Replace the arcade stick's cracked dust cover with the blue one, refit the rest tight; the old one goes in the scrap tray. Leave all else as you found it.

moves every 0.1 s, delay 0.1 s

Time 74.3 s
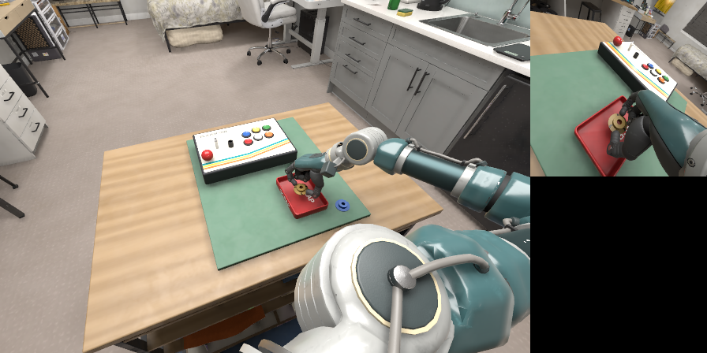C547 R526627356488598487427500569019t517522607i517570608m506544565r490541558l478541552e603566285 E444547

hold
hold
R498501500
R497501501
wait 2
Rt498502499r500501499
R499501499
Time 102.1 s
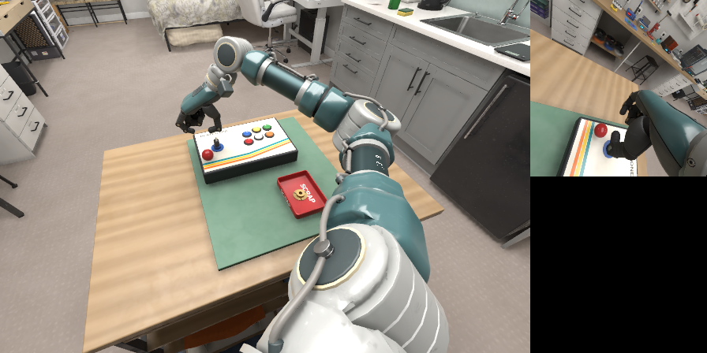C547 R458599382500600499400500493021t517522607i517572609m506543575r491540566l479539560e550570344 E444547

Rt499472516i504527514m499544547
Rt500472508i506524505m501558537
Rt497482500i506512500m502548517
Rt498492498i503506499m502526502
hold
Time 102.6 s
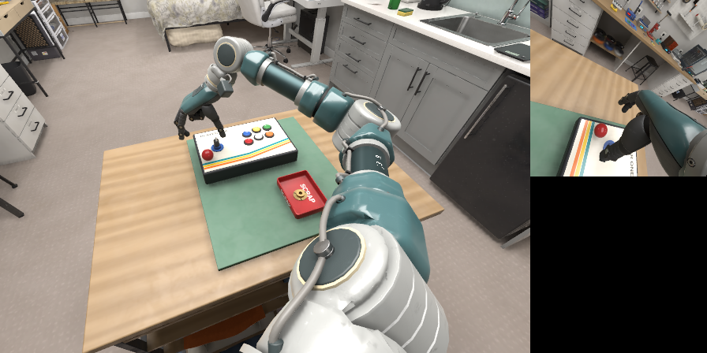C547 R458599382500600499400500493096t516490623i523605624m506601626r491540566l479539560e550570344 E444547

hold
hold
R500504498501497500500t500511501i500494501m500494500
R500508499501495500500t500516501i500489501m500489500
R500511499500493500500t500516501i500488501m500488500
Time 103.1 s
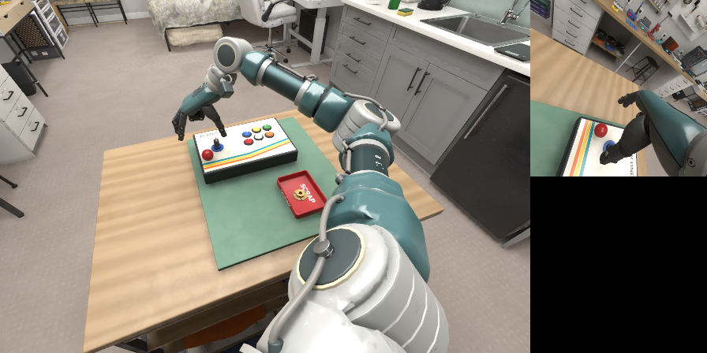C547 R458601382500600500401500489083t515500624i523597625m507598625r491540566l479539560e549571344 E444547

R501511499500493500500t500513500i500488500m500488500
R501511498500492500500t500514500i500488500m500488500
R501510498500493500500t500513500i500489500m500488500
R500510499500493500500t500506500i501488500m500488500
R500510499500493500500t500503500i501495500m500495500
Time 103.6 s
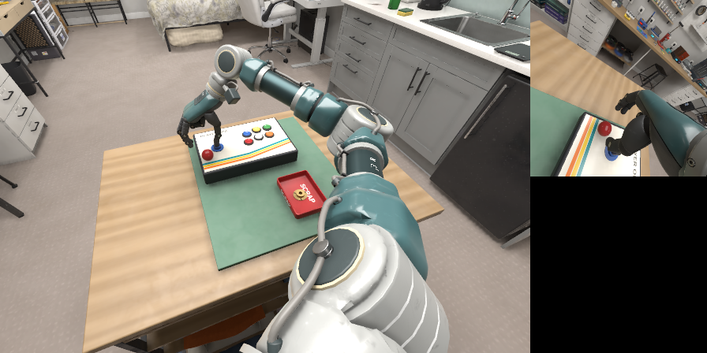C547 R459605382500600500403500477050t515516624i523581625m507582625r491540566l479539560e547574344 E444547

R500510499500493500500t500502500i500495500m500495500
R501510498501493500500t500501500i500499500m500499500
R500510498501495500500t500506499i499496499m500496499r500501498l500500498
R500510498500496500500t500499500i500499500m500499500r499500500l500499500
R500510499t500504500i500497500m500497500l500500499
